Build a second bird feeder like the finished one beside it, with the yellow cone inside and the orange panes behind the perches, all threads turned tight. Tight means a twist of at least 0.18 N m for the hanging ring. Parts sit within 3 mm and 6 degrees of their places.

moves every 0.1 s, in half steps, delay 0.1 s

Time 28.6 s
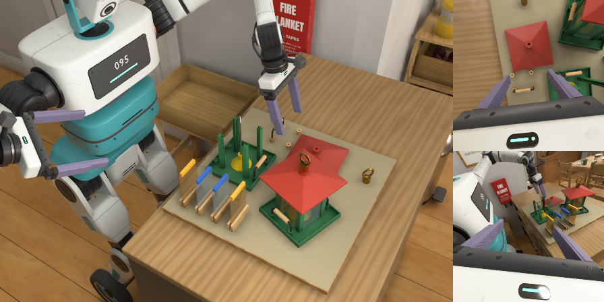C546 R414687448571541557547533418128e327722421 L531731508526595483447499415098e508653593

L455530557493500487500e484548578
L462528538495500490500e489544551
L476524523497500492500
L489518507
L496512500
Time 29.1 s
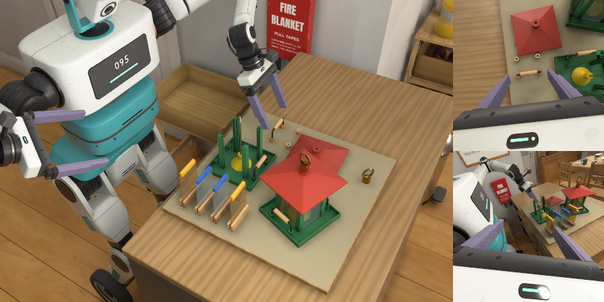C546 R414687448571541557547533418128e327722421 L523737517535591478447500415098e505662606

hold
hold
hold
L502504500
L504510498
L506516495
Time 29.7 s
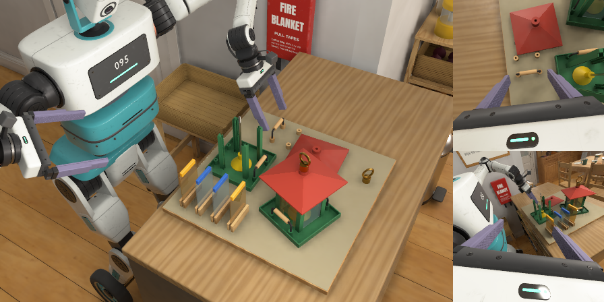C546 R414687448571541557547533418128e327722421 L523738517535591478447500415098e505662605

L510520495
L510524495
L508524495
L508520495e506516497
L506514495e506518497
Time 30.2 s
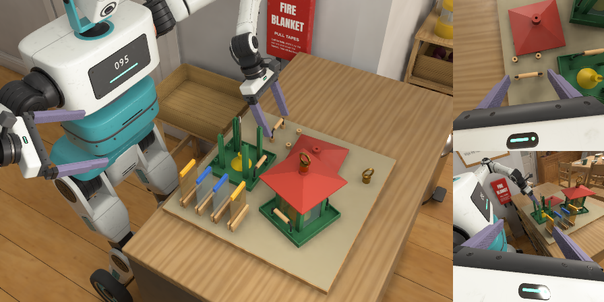C546 R414687448571541557547533418128e327722421 L526745516535591478447500415098e507665603

L504508498
hold
L500500500
L500500500498500500460
L500500500498500500460
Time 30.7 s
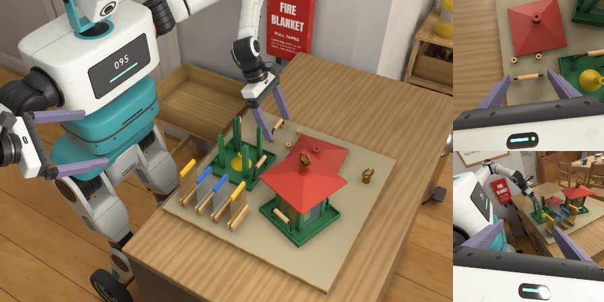C546 R414687448571541557547533418128e327722421 L526746515535591478447499415098e507666603

L500500502500500500460
hold
L500500500
L500500500500500500460
L500500500500500500490
